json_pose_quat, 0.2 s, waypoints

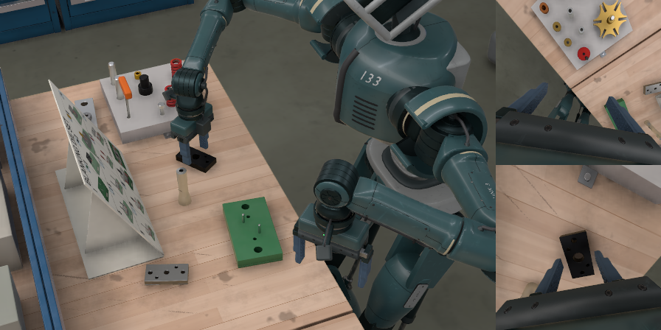R 409 -268 33, -1 1 -100, -81 -59 0, 60. L 338 360 246, -1 -2 -100, 66 -75 1, 110. Base. Camera 769 1204 1343, -24 -70 -67, -94 34 -3
{"right": {"position": [0.409, -0.268, 0.033], "rotation": [0.001, -0.890, 0.455, 0.003], "gripper": 0.060}, "left": {"position": [0.338, 0.360, 0.246], "rotation": [0.007, 0.936, 0.351, -0.005], "gripper": 0.110}, "base": [0.000, 0.000, 0.000]}

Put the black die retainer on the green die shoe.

{"right": {"position": [0.408, -0.267, 0.018], "rotation": [0.001, -0.891, 0.455, 0.002]}, "left": {"position": [0.337, 0.360, 0.245]}}
